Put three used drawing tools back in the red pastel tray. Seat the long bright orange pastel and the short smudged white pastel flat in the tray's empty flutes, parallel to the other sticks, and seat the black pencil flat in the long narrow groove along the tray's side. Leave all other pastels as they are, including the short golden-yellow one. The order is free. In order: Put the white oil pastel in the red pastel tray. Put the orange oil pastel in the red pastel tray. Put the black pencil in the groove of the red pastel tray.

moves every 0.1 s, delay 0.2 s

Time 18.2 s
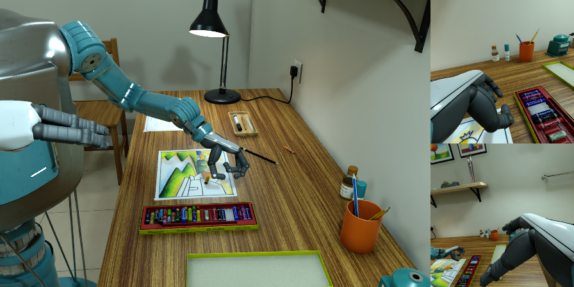C528 R451554352523560576597483483096t515488623i521606624m504606625e361576308 L512636456511583445402499480011t518471606i517435608m506457574e429603527

L527500544500493500500
L528501544501493500500e507486508
L528501544501493500500
L528502544501493500500
L527503545501493500500
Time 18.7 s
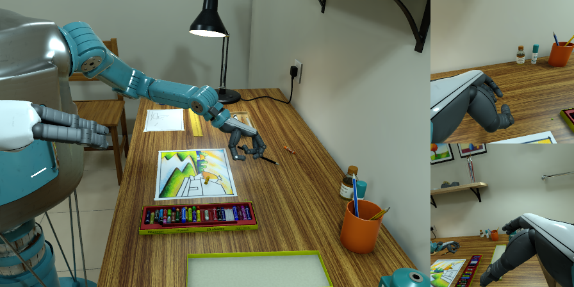C528 R451554352523560576597483483096t515488623i521606624m504606625e361576308 L527636480517583447405499468011t518471606i517435608m506457574e432595533

L527504545501494500500
L528505544501494499500
L528506544501493499500e520489500
L527506543501493500500
L526505542501494500500
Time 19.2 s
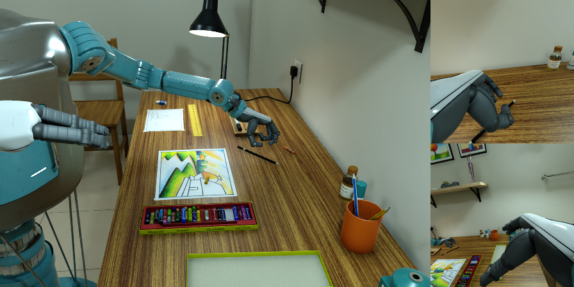C528 R451554352523560576597483483096t515488623i521606624m504606625e361576308 L542637504523584450409499458011t518471606i517435608m506457574e439589535

L525504540501494500500
L520504532500495500500
L514503522500496500500
L507502512
hold
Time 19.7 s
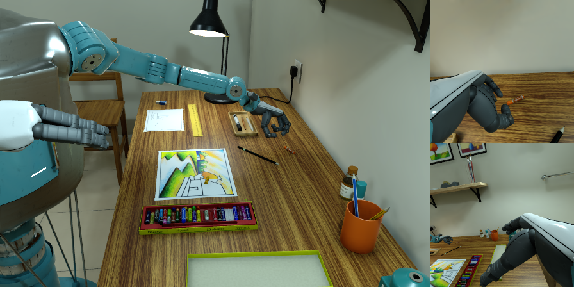C528 R451554352523560576597483483096t515488623i521606624m504606625e361576308 L556640525528584453414499448011t518471606i517435608m506457574e450584532

L500500501
hold
L501501499
L505506492
L509511485501499500500
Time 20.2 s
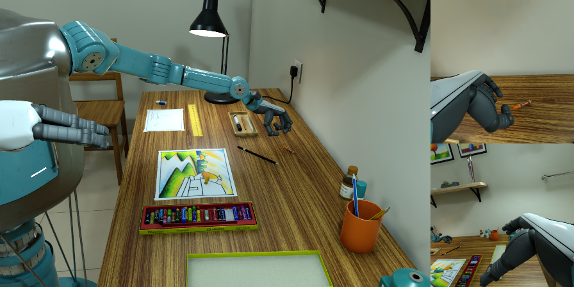C528 R451554352523560576597483483096t515488623i521606624m504606625e361576308 L558640528529584454415499447011t518471606i517435608m506457574e453584531

L512514482
L512513482
L509511486500500499500
L505510491
L503511495
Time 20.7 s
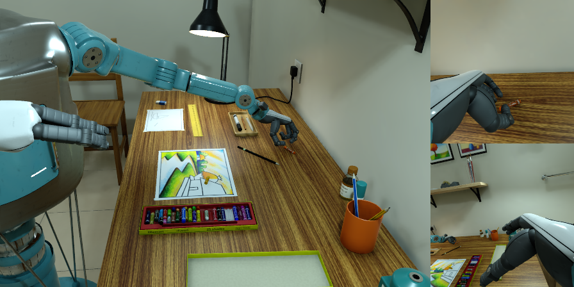C528 R451554352523560576597483483096t515488623i521606624m504606625e361576308 L563646520529584455416500446011t518471606i517435608m506457574e458586527

L502511496
hold
L501502500
hold
Lm500499500
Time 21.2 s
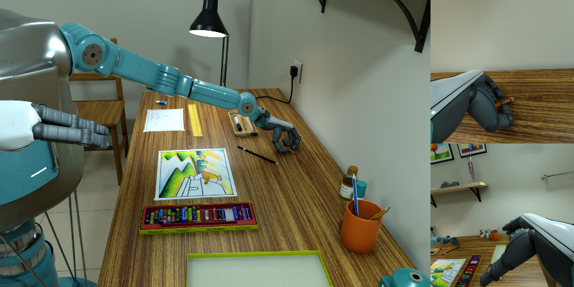C528 R451554352523560576597483483096t515488623i521606624m504606625e361576308 L564650518530584455416501446011t518471606i517435608m507457574e460590523

L499501500i500499500
Lt500497500i501503500
Lt500495500i501505500
hold
Li500505500
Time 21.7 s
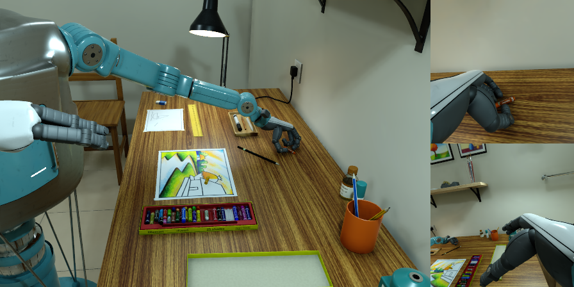C528 R451554352523560576597483483096t515488623i521606624m504606625e361576308 L564651518530584455416501446010t518470606i518436608m507456574e460590523

Li500505500
Lt499499500i500505500
Lt500498500i501505500
Lt500497500i501505500
Lt500501500i500501500
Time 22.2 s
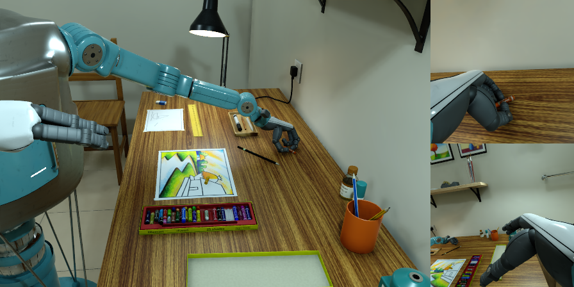C528 R451554352523560576597483483096t515488623i521606624m504606625e361576308 L564651518530584455416501446002t518466606i518443608m507456574e460590523

Lt500499499i500502499
Lt500498498i500503497m500500497
hold
L500501500t500496498i501504498m500500497
Lt500498500i501502500m500500497
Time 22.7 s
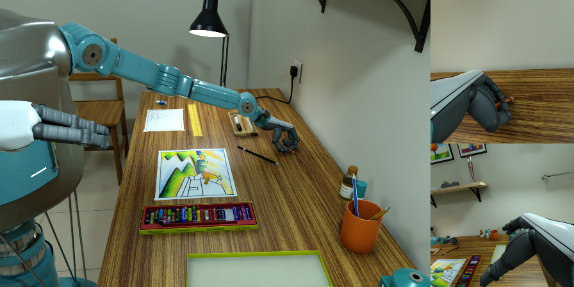C528 R451554352523560576597483483096t515488623i521606624m504606625e361576308 L564651518529584455416500446000t518466606i519445608m507456572e460590523

Li500502500m500500497
L500499500m500500497
L500494499
L499488499
L495482498
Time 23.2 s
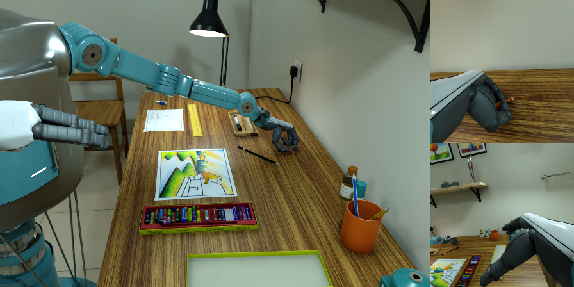C528 R451554352523560576597483483096t515488623i521606624m504606625e361576308 L564650518529584455416500446000t518465606i519445608m507456568e460590523

L490479494
L482481482500502500500
L475485470500505500500
L471489462500507500500
L470491458499508500500
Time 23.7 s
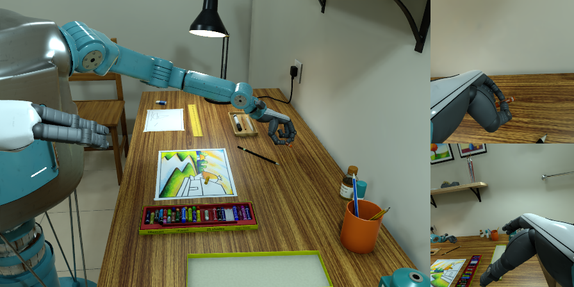C528 R451554352523560576597483484096t515488623i521606624m504606625e361576308 L558641513529584455415501448000t518465606i519445608m507456568e454586529

L469493456499508501500t500497499i501503498
L469494455499508501500i501504498
L469494455500508500500t500496499m500500499e486507501
L468495456500508500500t500496498m500500498
L468495456499508500500
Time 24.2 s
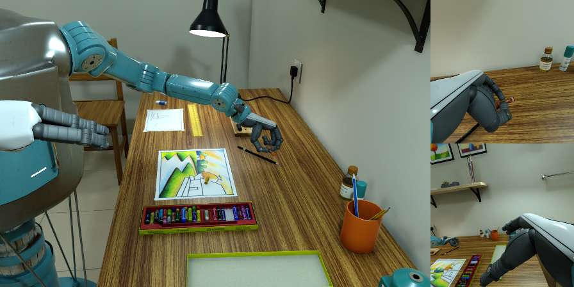C528 R451554352523560576597484484096t515488623i521606624m504606625e361576308 L542637490522584451409500460000t518465606i519446608m507456568e442591532

L469496455499509501500t501496498m500500498
L469496455500509501500e497506497
L469497456500508501500e499507496
L469498456499508500500e500509493
L469498455499508500500
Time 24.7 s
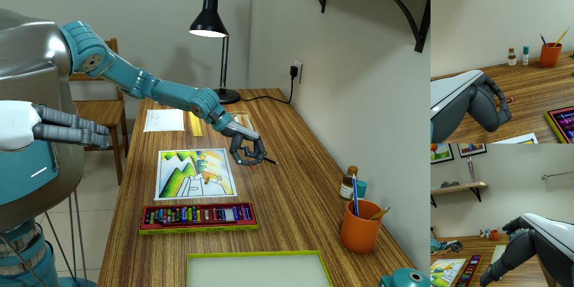C528 R451554352523560576597484483096t515488623i521606624m504606625e361576308 L524634465514584448404500474000t518465606i519446608m507456565e437595531

L469498456500508500500
L471499459500508501500
L475500466500507501500
L480502473500505500500e504509490
L484507477499503500500t500497499
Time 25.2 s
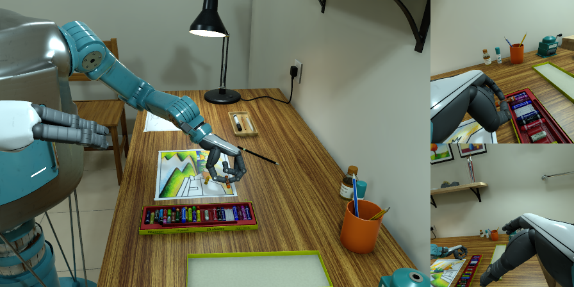C528 R451554352523560576597483483096t515488623i521606624m504606625e361576308 L508633442507584447401500487000t518465606i519446608m507456565e438602525

L486511480499502500500t500498499i500503498m500500501
L489514484m500500502
L491514488500501501500
L495509493t501497499m500500502
hold
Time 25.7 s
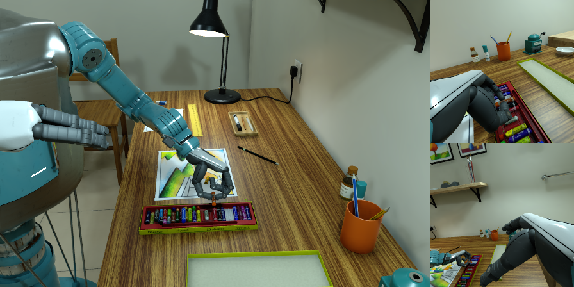C528 R451554352523560576597483483096t515488623i521606624m504606625e361576308 L500638431505584446400500492000t518465606i519446608m507456566e437609519

hold
hold
L500507501
L499514502
L499514502500500499500
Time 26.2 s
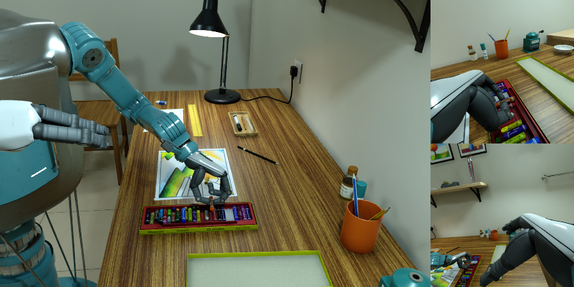C528 R451554352523560576597483483096t515488623i521606624m504606625e361576308 L499640430504584446400500492000t518465606i519446608m507456567e436610517

L499510502
L500508501
L500507500
L500504500
hold
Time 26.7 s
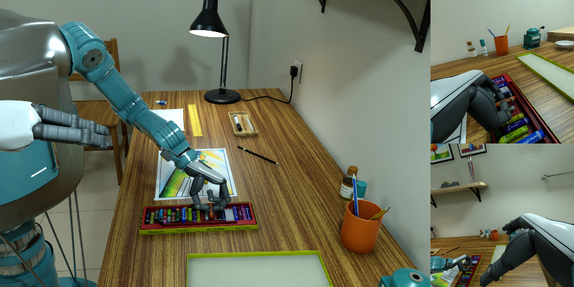C528 R451554352523560576597483483096t515488623i521606624m504606625e361576308 L499646431505584446400500492000t518465606i519446608m507456567e433611517

hold
Lt500499499i500501499
Lt501500500i500501500
Lt500501500i500499500
Lt500502500i500498500
Lt500503501i500497500
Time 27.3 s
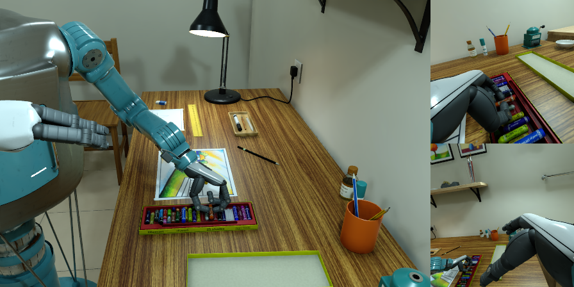C528 R451554352523560576597483483096t515488623i521606624m504606625e361576308 L499647431505584446400500492000t518466606i519445608m507456567e433611517

Lt500504501i500497500
Lt500502500i499495500m500500502
Lt499499499m500501504
Lt500498499m500501505
Lm500500502
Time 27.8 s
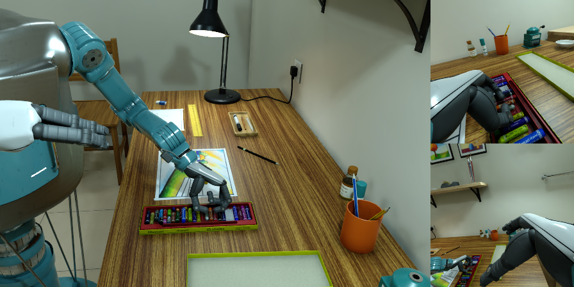C528 R451554352523560576597483483096t515488623i521606624m504606625e361576308 L499647431505584446400500492006t518470607i519441608m507456568e433611517

L500499500t500499500m499500502
Lm499500502
hold
hold
L501487501501499501500t500503500i500497499e509495503
